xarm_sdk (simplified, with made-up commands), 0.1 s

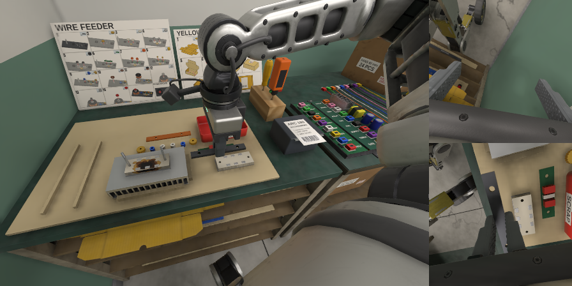R 324 -178 142, 1 0 -100, 95 -30 0, 15. L 20 375 246, 0 0 -100, 0 100 0, 110. Base. Head -30 45. Camera 110 -41 408, 61 -36 -70, -51 -86 0
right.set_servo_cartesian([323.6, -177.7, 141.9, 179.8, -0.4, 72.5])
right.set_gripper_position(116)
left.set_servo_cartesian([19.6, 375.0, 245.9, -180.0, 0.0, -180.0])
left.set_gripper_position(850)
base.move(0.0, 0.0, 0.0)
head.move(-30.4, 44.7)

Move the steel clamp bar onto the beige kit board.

right.set_servo_cartesian([310.8, -195.6, 101.9, 179.9, -0.2, 72.6])
right.set_gripper_position(0)
left.set_servo_cartesian([19.6, 375.0, 245.8, -180.0, 0.0, -180.0])
